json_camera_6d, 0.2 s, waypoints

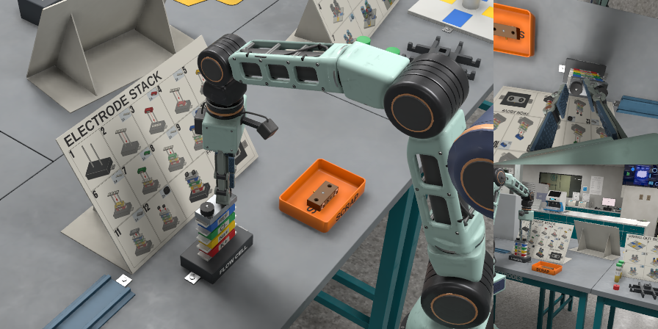R -39 40 1481, -1 74 67, -18 66 -73, 34. Base. Camera 1182, 1 -75 -67
{"arm": {"position": [-0.039, 0.040, 1.481], "rotation": [0.983, 0.132, -0.129, -0.184, 0.657, -0.731], "gripper": 0.034}, "base": [0.000, 0.000, 0.000]}

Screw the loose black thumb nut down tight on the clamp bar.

{"arm": {"position": [-0.040, 0.040, 1.481], "rotation": [0.815, -0.379, 0.439, 0.580, 0.544, -0.606], "gripper": 0.034}, "base": [0.000, 0.000, 0.000]}
